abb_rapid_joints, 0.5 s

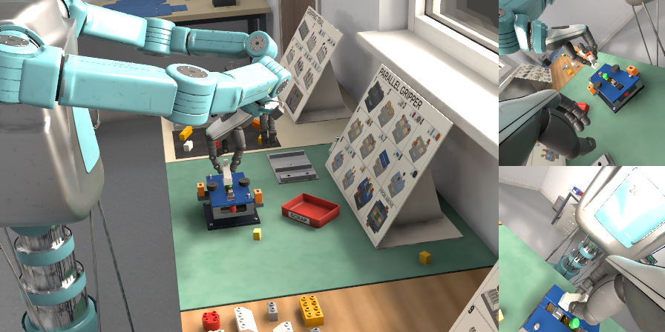R joints 78 -4 -87 49 106 -105 -123, 416 -5 141, -4 -1 -100, -100 2 4, 4, tips 15 32 124, 16 57 125, 6 45 63. L joints 66 32 -64 67 97 -71 -67, 537 160 132, 0 0 -100, 0 100 0, 20, tips 15 -29 124, 24 -64 126, 6 -65 125. Torso joints 333. Base. Camera 305 -1354 773, 11 90 -42, 99 -15 -6
T_ROB_R: MoveAbsJ [78.2,-3.5,-87.2,49.1,105.7,-104.8,-123.4], vmax, fine, tool0;
T_ROB_R: g_MoveTo 4.2;
T_ROB_R: Set_thumb [15.4,32.1,123.7];
T_ROB_R: Set_index [15.9,57.3,125.3];
T_ROB_R: Set_middle [6.4,45.1,62.6];
T_ROB_L: MoveAbsJ [66.4,32.0,-64.2,67.0,97.1,-71.2,-66.7], vmax, fine, tool0;
T_ROB_L: g_MoveTo 20.5;
T_ROB_L: Set_thumb [14.7,-29.1,124.4];
T_ROB_L: Set_index [23.9,-64.4,125.5];
T_ROB_L: Set_middle [6.4,-64.7,125.4];
Set_torso [332.6];
Set_base [0.0,0.0,0.0];

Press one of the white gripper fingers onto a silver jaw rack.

T_ROB_R: MoveAbsJ [77.9,-6.4,-89.4,43.8,105.4,-103.1,-126.5], vmax, fine, tool0;
T_ROB_R: g_MoveTo 0.0;
T_ROB_R: Set_thumb [17.2,48.0,118.4];
T_ROB_R: Set_index [18.8,41.9,119.3];
T_ROB_R: Set_middle [6.3,45.1,62.4];
T_ROB_L: MoveAbsJ [67.2,32.3,-65.8,67.0,98.3,-70.4,-66.9], vmax, fine, tool0;
T_ROB_L: g_MoveTo 20.8;
T_ROB_L: Set_thumb [14.8,-29.2,124.4];
T_ROB_L: Set_index [23.8,-64.2,125.5];
T_ROB_L: Set_middle [6.4,-65.1,125.5];
